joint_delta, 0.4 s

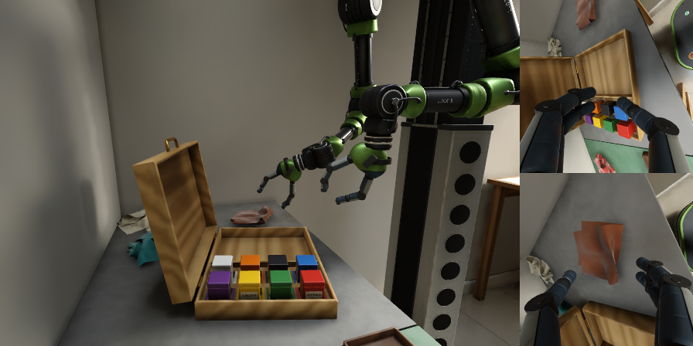R joints -41 -22 90 -81 -53 -78, 397 -134 93, 48 -14 -87, -84 22 -50, 88, tips 0 -54 150, 12 51 150, -12 51 150. L joints 5 -40 129 1 -89 -30, 291 192 203, 59 -28 -76, -69 31 -65, 30, tips 0 24 145, 12 -23 146, -12 -23 147. Torso joints 832. Base. Camera 530 827 399, -8 -97 -22, -100 9 0

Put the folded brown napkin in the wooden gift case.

R502500500500501500539t500480496i500522497m500523496 L500500500500500500501t500500500i500500500m500500500 B500500500
